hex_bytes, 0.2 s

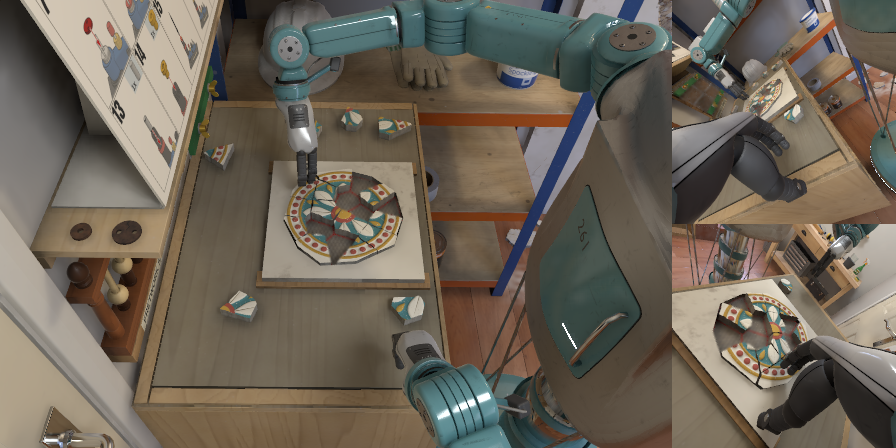R -52 764 757, -5 98 19, 16 19 -97, 70, tips 15 4 125, 22 89 125, 4 89 125. L 121 755 310, 0 100 0, 22 0 -98, 50, tips 15 -14 125, 21 -79 126, 4 -79 125. Base. Camera 842, 1 79 62, 100 -1 0

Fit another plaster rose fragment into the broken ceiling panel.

76374A8257D98D6C554548008008008008008008008008008008008008008008007A4800800800800800800800800800800800800
